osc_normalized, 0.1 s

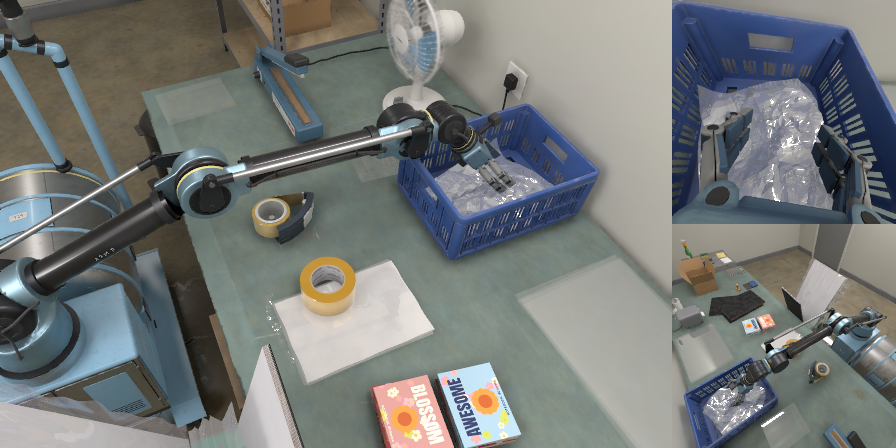R 349 1172 130, 16 67 -73, 97 -24 0, 93. Camera 1052 406 1071, -58 26 -77, 41 91 0

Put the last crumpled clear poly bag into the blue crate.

[-0.004, -0.024, 0.113, 0.000, 0.000, 0.000, -0.73]
